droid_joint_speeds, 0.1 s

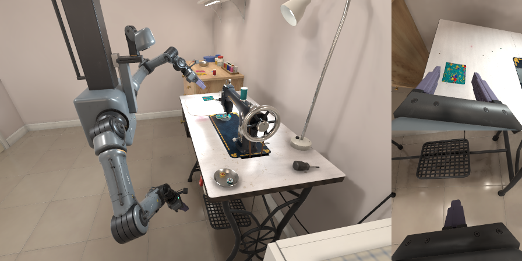R joints 22 57 -92 117 19 -53 -113, 315 -205 314, 52 8 -85, 16 -99 0, 0. L joints 128 69 -96 121 -78 -8 -42, 531 333 859, 71 -4 -70, -5 -100 0, 75. Torso joints 33. Base. Camera 276 -932 1238, 13 86 -50, 98 -17 -3

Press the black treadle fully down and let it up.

[0.08, -0.37, 0.09, -0.68, 0.05, 0.30, 0.04, 1.00, 0.00, 0.01, 0.00, 0.02, -0.01, 0.00, 0.01, 0.20, 0.000, 0.000, 0.000, 0.00]
